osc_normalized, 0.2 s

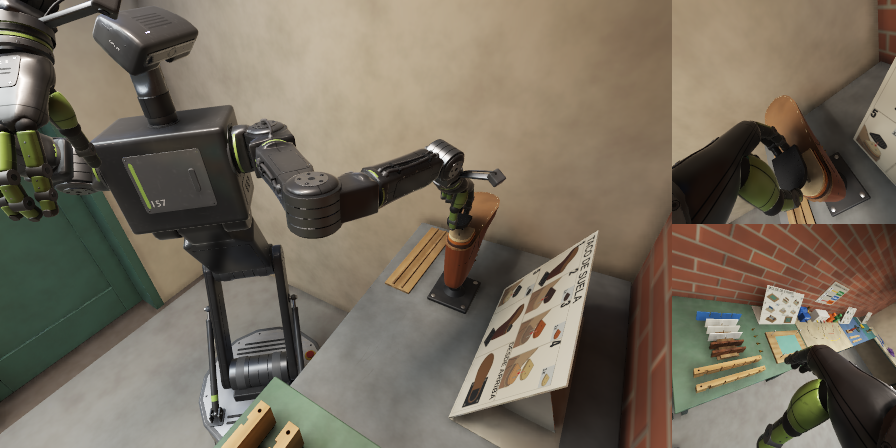R 426 35 607, 0 0 -100, 100 0 0, 96, tips 15 -12 123, 21 106 124, 4 106 125, -13 107 122, -28 104 102. L 140 650 260, 1 0 -100, 77 -64 1, 52, tips 15 -12 124, 24 -79 125, 6 -79 125, -10 -43 56, -22 -42 51. Base. Camera 831 333 781, -82 2 -58, 9 99 -10

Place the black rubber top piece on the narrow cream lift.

[0.002, 0.001, -0.001, 0.000, 0.000, 0.000, -1.00, 0.000, 0.000, 0.000, 0.000, 0.000, 0.000, 0.000, 0.000, 0.000, 0.000, 0.000, 0.000, 0.000, 0.000, 0.000, 0.052, 0.012, -0.046, 0.000, 0.000, 0.000, 0.22, 0.000, 0.000, 0.000, 0.000, 0.000, 0.000, 0.000, 0.000, 0.000, 0.000, 0.000, 0.000, 0.000, 0.000, 0.000, 0.000, 0.000, 0.000]
